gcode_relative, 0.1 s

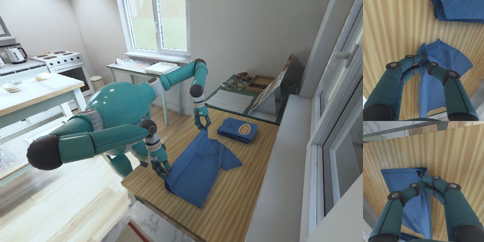R 468 -170 85, 25 -1 -97, -97 2 -25, 0, tips 0 -5 145, 12 6 145, -12 9 146. L 462 216 88, 23 0 -97, 97 -2 23, 0, tips 0 5 145, 12 -8 146, -12 -8 146. Base. Camera 815 -514 687, -48 68 -56, 83 55 -5

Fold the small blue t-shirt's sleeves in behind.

T1 G91 G1 X-7.9 Y0.3 Z-7.6 A0.2 B0.9 C0.0 S0.0
T2 G91 G1 X-7.9 Y0.0 Z-7.3 A-0.2 B0.8 C0.0 S0.0
